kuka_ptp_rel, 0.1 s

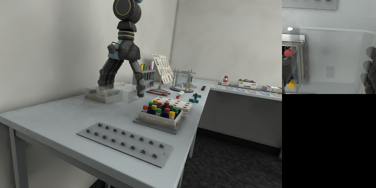R joints -7 62 2 103 -1 16 9, 671 100 111, -2 2 -100, 100 0 -2, 134, tips 0 -77 179, 30 80 180, 0 80 180, -30 80 180. Torso joints 787. Camera 352 608 235, 41 -88 -23, -89 -44 9

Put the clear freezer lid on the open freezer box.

PTP_REL {A1 1.37, A2 -1.01, A3 0.52, A4 4.03, A5 -0.30, A6 -3.31, A7 -0.78}
GRIP(119.3)
